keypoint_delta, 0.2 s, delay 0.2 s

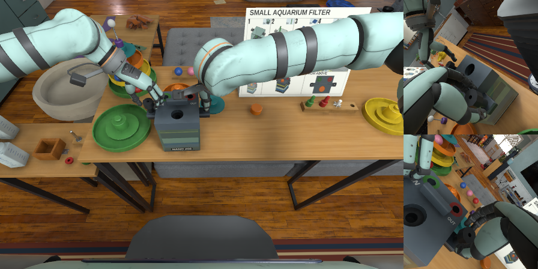R 10 372 358, 0 100 0, -10 0 99, 33, tips 12 16 105, 20 62 105, 5 62 106. L -148 377 352, 1 100 0, -99 1 13, 34, tips 13 -17 105, 20 -63 105, 6 -63 105. Base. Head 0 54. Camera 546, 0 83 55, 100 0 0

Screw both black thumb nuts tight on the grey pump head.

R502500501538501515461501484t500499500i500502500m500502500 L502499500506499458493499541t500502500i499500500m499499500 B500500500 E499500
